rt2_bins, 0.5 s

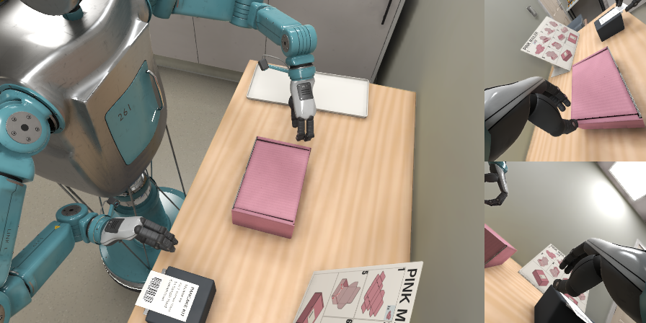R 320 -261 111, 86 0 -51, 51 1 86, 24, tips 15 28 124, 21 66 125, 4 67 126. L 527 118 148, 2 0 -100, -51 86 -1, 30, tips 15 -25 124, 21 -70 125, 4 -69 125. Base. Camera 568 -504 848, -17 56 -81, 96 29 0

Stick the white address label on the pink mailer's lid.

0 83 66 112 129 104 126 192 128 128 128 128 128 128 128 128 128 128 128 128 128 128 128 176 128 128 128 128 128 128 128 128 128 128 128 128
